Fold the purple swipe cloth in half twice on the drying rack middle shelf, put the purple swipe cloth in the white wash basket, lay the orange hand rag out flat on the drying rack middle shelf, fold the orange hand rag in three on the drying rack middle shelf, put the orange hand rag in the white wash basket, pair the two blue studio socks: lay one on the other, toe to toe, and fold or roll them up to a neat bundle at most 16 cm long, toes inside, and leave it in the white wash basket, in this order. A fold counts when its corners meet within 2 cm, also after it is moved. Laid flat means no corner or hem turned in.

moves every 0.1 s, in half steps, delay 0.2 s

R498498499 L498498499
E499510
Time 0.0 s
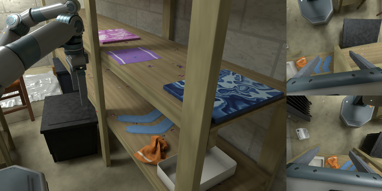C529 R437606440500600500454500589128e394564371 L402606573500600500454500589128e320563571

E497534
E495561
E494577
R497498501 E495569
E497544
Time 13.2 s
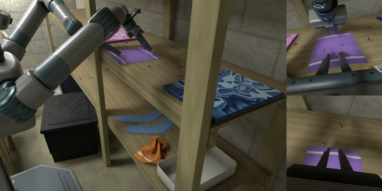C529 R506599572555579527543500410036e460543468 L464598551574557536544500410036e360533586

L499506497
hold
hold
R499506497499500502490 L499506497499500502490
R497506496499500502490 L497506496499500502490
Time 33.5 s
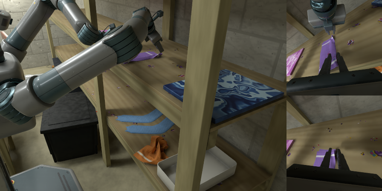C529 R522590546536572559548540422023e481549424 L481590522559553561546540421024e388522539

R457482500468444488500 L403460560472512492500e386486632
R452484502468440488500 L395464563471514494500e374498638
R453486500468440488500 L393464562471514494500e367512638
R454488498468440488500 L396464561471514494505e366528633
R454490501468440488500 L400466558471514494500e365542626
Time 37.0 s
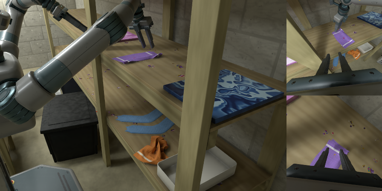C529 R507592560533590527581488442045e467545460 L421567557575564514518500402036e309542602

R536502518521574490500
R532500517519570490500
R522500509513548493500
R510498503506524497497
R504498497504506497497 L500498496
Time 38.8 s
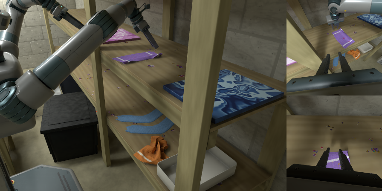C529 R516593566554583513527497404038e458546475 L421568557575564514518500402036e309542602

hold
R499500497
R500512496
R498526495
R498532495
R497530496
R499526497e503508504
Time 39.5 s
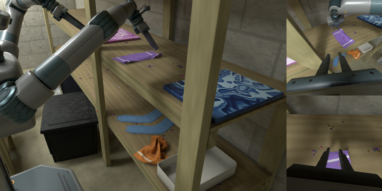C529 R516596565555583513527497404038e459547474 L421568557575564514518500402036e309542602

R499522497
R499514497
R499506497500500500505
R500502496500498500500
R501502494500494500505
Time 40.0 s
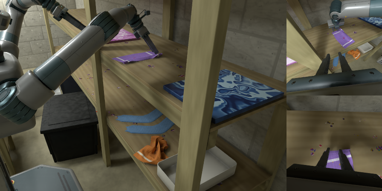C529 R516600565555583513527497404038e460547473 L421567557575564514518500402036e309542602

R503502495500492500500
R504502493499492502504
R504502493499492502500
R504502493499492502504
R504502493500490500500
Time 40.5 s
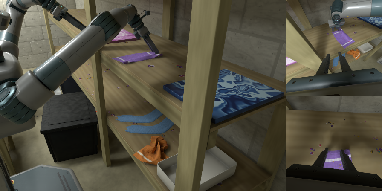C529 R517600565554583516531497405051e461547471 L421567557575564514518500402036e309542602

R504502493500492500500
R502502492500494500500
R501500494
R500482496
R497462501499496502500
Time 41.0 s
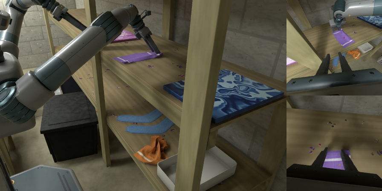C529 R517600564553583519537498407055e463546468 L421567557575564514518500402036e309542602

R490448511497480505500
R483448520496462512500
R479454527494448515500
R480460530496444516500
R484474521497460510500
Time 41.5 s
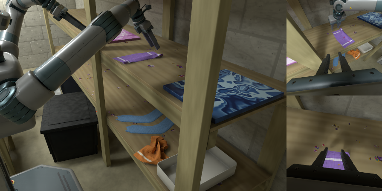C529 R515592567546585524550498413055e462546468 L421567557575564514518500402036e309542602

R491486509500478504500
hold
hold
hold
R503508481495506506486
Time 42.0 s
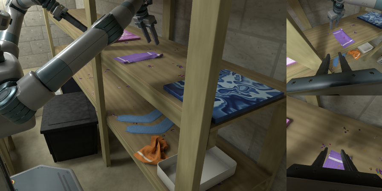C529 R513588571534588532568500427055e463549470 L421567557575564514518500402036e309542602

R505516464490510511470
R506524454487514516500
R506524449487514516485
R507526447486514518500
R507524447487512516496
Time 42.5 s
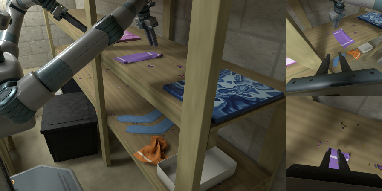C529 R514592565530592525564500423012e463550471 L421568557575564514518500402036e309542602

R508522450488510514500
R511520452493508510495
R515518454
R518516457498502504500
R518512460
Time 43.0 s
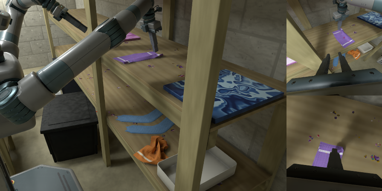C529 R516597555522596516557500418000e465552470 L421568557575564514518500402036e309542602

R519512463
R518510466
R516508470
R509508478
R505510487
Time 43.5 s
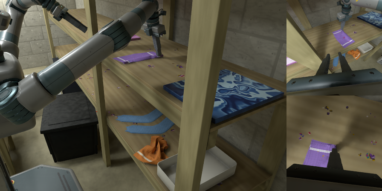C529 R521600547521597515557500418000e471553462 L421567557575564514518500402036e309542603

R501508494
R500500496
R495476497500492500500
R489454499500482500510
R479446501498468499508
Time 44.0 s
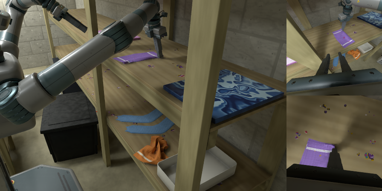C529 R522601545521597515557500418000e473553459 L421567557575564514518500402036e309542603

R468454501498456499504
R458470503496446500500
R452482502495438502508
R449490503495434502500
R446492504495432502509
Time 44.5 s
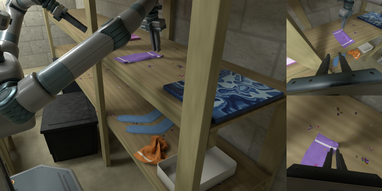C529 R516592546516597518579499438022e471550459 L421567557575564514518500402036e309542603

R446492504495430502500
R446492504495430502508e497502514
R446494504493432501500e493502519
R446494504493432501509e491502522
R444492503493432501500
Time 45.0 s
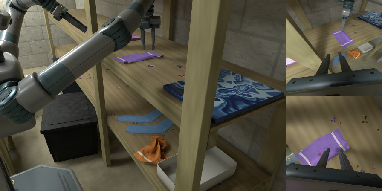C529 R505591548505598520599498486039e471551458 L421567557575564514518500402036e309542603

R447492502494432503508
R446492504494432503500
R449494503495436502500
R463496501496454500500
hold
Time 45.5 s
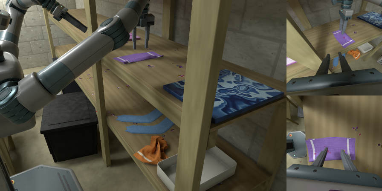C529 R493590549495599514593499537056e469551463 L421568557575564514518500402036e309542603

hold
hold
hold
R497520496
R497542496500498500500
R497556496
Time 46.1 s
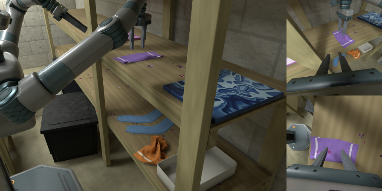C529 R490590550493599512586500551056e468551465 L421568557575564514518500402036e309541603

R499552497502496501500
R499544497
R497536496
R497522496500500500500
R499510497500500500484
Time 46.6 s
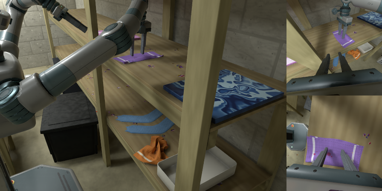C529 R489600550493599512585500553056e473556462 L421568557575564514518500402036e309542603

R500508496
R502506496500500500490
R503506495500500500490
R503506495500500500490
R504506493500500500490
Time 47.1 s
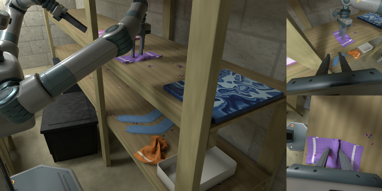C529 R489602549493599512585500553041e474557461 L421567557575564514518500402036e309542603

R504506493500500500490
R503506495500500500490
R503506495500500500490
R502506496500500500492
R502506496498500499494
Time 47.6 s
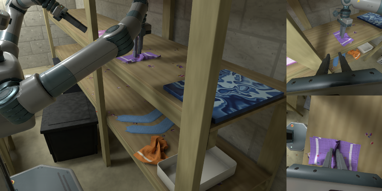C529 R489602549493599512585500553015e474557461 L421567557575564514518500402036e309542603

hold
hold
hold
hold
hold
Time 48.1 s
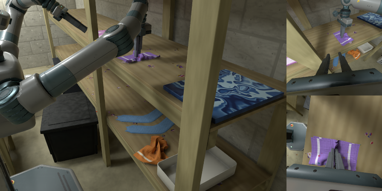C529 R490602549493599512585500553005e474557461 L421567557575564514518500402036e309542603

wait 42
R496478498509500487500
R498450499519500472500
R499424502526500459500
R503414504528500456500e490438436
R510418507528500454500e487444442
R520422510531500453500e488450444
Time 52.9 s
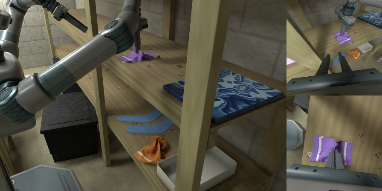C529 R490594549510597522583480551004e474551454 L421567556575564514518500402036e309542603

R528424512531500453500
R528426512531500453500
R521438507528500456500
R510458503526500459500
R495490493521500468500
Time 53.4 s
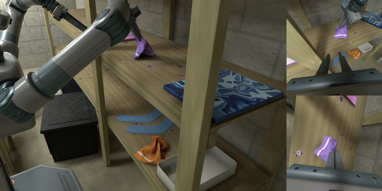C529 R495577552543580542569441542004e472540441 L421567557575564514518500402036e309542603

R479522484515500476500
R464540474509498487500
R453546469
R447546463
R445546462
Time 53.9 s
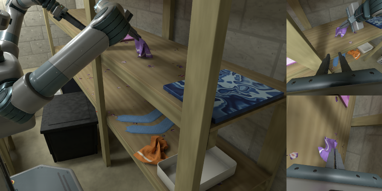C529 R491578550557564552555424534004e472538433 L421567557575564514518500402036e309542603

R446544465e499496493
R448542466
R450542467
R451540468
R453540469
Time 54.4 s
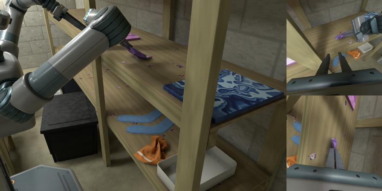C529 R480588543557563552555423534004e473538429 L421567557575564514518500402036e309541603

R457536471500502500508
R465524477
R475508483500500500513
R482496486
R482490486499500502500
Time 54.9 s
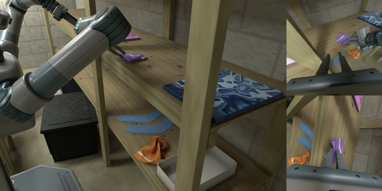C529 R471596537558563552555423533023e473538429 L421567557575564514518500402036e309542603

R475482483496500503500e486482493
R473474482495500506500e481478493
R489468487488504510500
R513462498482510513500
R539458511474514516500
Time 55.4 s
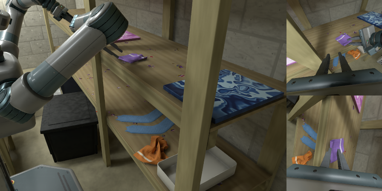C529 R466593534556566550556425535024e471535428 L421568557575564514518500402036e309542603

R553460519471516517500
R542470515478510511500
hold
hold
hold
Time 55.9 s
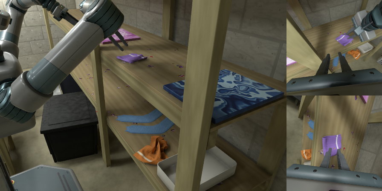C529 R474586537552579533567439542024e467532434 L421568557575564514519500402036e309542603

hold
R527510505488496523500
R551520511477492544497
R567528514470488559500
R565528514471486559500
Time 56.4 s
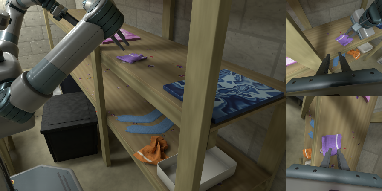C529 R476586537546584530571445545024e467533435 L421567557575564514518500402036e309542603

R557526512474488554500
R549524510475490548500
R540526510478490543500
R527534509485492528500
R514542507
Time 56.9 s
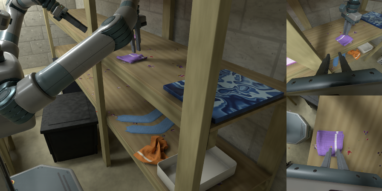C529 R490592541504599511580490559021e473547450 L421567557575564514519500402036e309542603

R504542502
R500536500
R498524499501502498497
R500508500500502500496
R499482502
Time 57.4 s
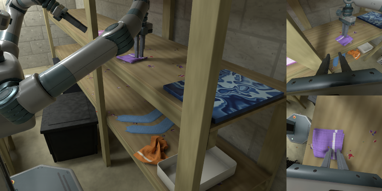C529 R492601542495600507579500561021e474555458 L421567556575564514518500402036e309542603

R498456504502502501504
R494448512507516499500
R490456520512532499500
R488472528515548501500e493480492
R490484533518558500504
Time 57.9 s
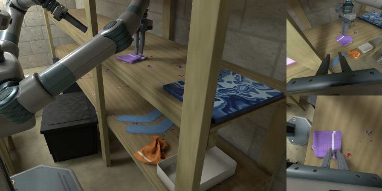C529 R492595544495599509582499557021e472553460 L421568557575564514518500402036e309542603

R489490535520564501500
R488494536520566501500
R487492538521566502500
R487492538521566502503
R490492537521566502500
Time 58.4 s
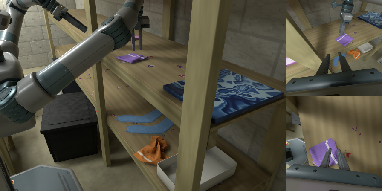C529 R489592552502597523599495514025e472548456 L421568557575564514518500402036e309541603

R488492536521566502500
R487492538522566500500
R488494536520562501500
R492494525515544501500e478480511
R495496509508522502503
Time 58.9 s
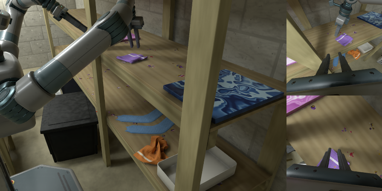C529 R487591561515593534593498464028e469544454 L421568557575564514518500402036e309541603

hold
hold
R499498497500500500500
hold
hold
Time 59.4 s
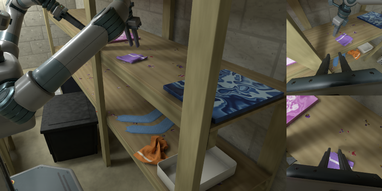C529 R486591563519591536587501451031e467541455 L421567557575564514518500402036e309542602

hold
hold
R499508497500500500494
R498518499500500500489
R496528500
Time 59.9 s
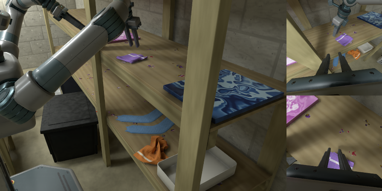C529 R486591564520591535587500451030e466541455 L421567557575564514518500402036e309542603

R496528500500500500496
R496528500
R498528499
R498530499
R499528497
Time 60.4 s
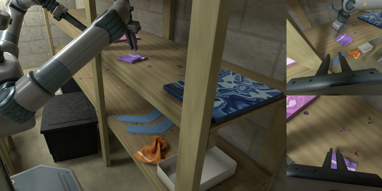C529 R485597564520592535587500451016e468543456 L421568557575564514518500402036e309542603

R499520497
R497508496501500498495
R496504498
R496504500500500500496
R495504502
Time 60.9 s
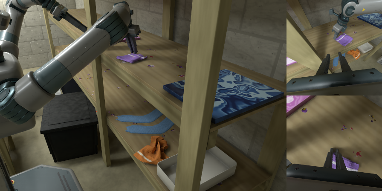C529 R485601564520591536587500451011e469544455 L421567557575564514518500402036e309542603

R493504501499500502503
hold
R496504500
hold
R498502499
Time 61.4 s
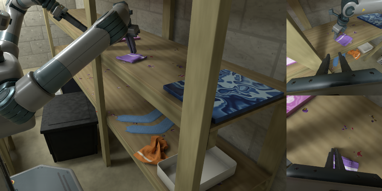C529 R484601565520591535587500451006e469544456 L421568557575564514518500402036e309542603

R498488499
R498470499
R497458494501498498500
R496454487498492495504
R493464474492476485500
R490472463487462473500
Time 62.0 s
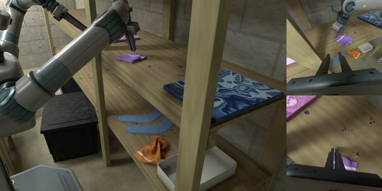C529 R484596565520591535587499452007e467543456 L421568557575564514518499402036e309542603

R486480452483452464503
R486484450482448461506
R486484448481446463500
R485488447481446463500e498476456
R485486447481446463500
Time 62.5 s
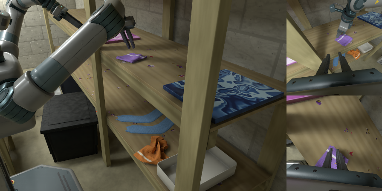C529 R481591556530589534595475482016e466538450 L421567557575564514518500402036e309542603

R485486447481446463505
R485486447481446463500
R485488447481446463503
R485486447481446463500
R486488450481450463500
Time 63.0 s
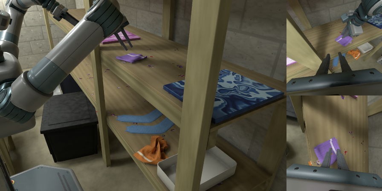C529 R478589545541584536582449525024e466533439 L421567557575564514518500402036e309542603

R492490464486464475500
hold
R498498495
hold
hold
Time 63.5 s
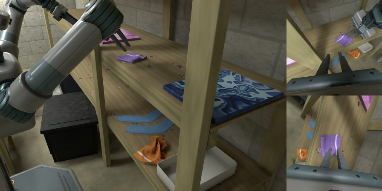C529 R476587538547579540559438552024e467531429 L421567556575564514518500402036e309542603

hold
hold
R517514515500492500500e512514506
R534530534500482500500e526532511
R541542539500480500500
R534542531502484501500
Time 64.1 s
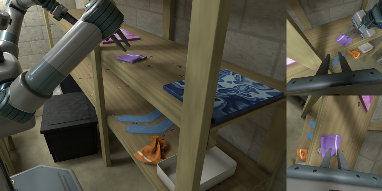C529 R477587539546579541559439552024e467531429 L421567557575564514518500402036e309542603

R518536518503490499500
R505532507
R498520499
R496510495500502500500
R489502487500514500500
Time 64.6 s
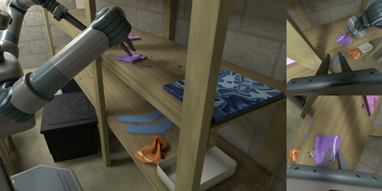C529 R483596545541579546553438558024e473539431 L421568557575564514518500402036e309542603

R480498478500528500500
R472496472500536500500
R469496468500538500500
R466498469500532500500
R466500466500524500500e472470515
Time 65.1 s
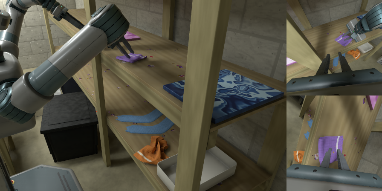C529 R480598543547579540560438551024e470536434 L421568557575564514518500402036e309542603

R461498466
R459494465501506498500
R466474474505502491500
R473454479510500480511
R457452473517500473500
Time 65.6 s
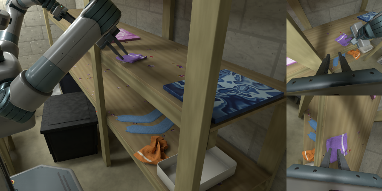C529 R472597536553578532568438540024e464529435 L421567557575564514518500402036e309541603

R435468460519500467511
R416490450521500464500e436450505
R413510446522500462514e427452532
R427538453525500457500
R446556465526500455500
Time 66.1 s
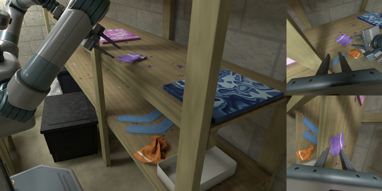C529 R461591529567562540553421531046e455520433 L421567557575564514518500402036e309542603

R467548481519500467500
hold
hold
hold
hold
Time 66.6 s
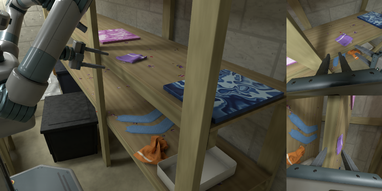C529 R450599523581534548529406518060e442517451 L421568557575565514518499402036e309542603

R521476511490494515484
R542452524481486528474
R562440532477480535500e581514348
R568448538477478535497
R573468547479478532500
